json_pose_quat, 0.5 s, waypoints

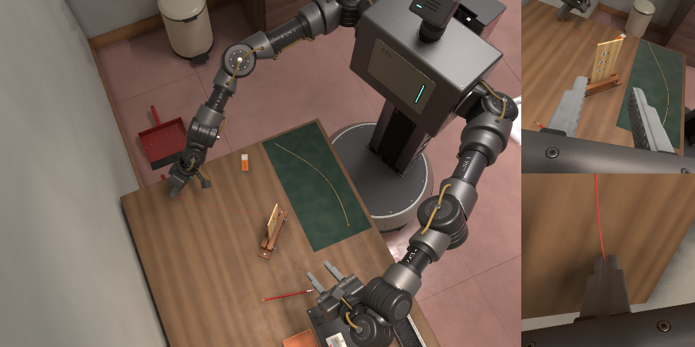R 806 -303 34, 59 -3 -81, 76 36 54, 0. L 697 240 347, -14 -85 -50, -99 16 0, 41. Base. Camera 939 351 1600, -23 -30 -93, -74 68 -4
{"right": {"position": [0.806, -0.303, 0.034], "rotation": [0.264, 0.540, 0.782, 0.164], "gripper": 0.000}, "left": {"position": [0.697, 0.240, 0.347], "rotation": [0.382, 0.560, -0.660, 0.323], "gripper": 0.041}, "base": [0.000, 0.000, 0.000]}

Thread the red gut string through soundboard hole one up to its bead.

{"right": {"position": [0.799, -0.287, 0.042], "rotation": [0.265, 0.537, 0.784, 0.166]}, "left": {"position": [0.698, 0.241, 0.347]}, "base": [0.000, 0.000, 0.001]}
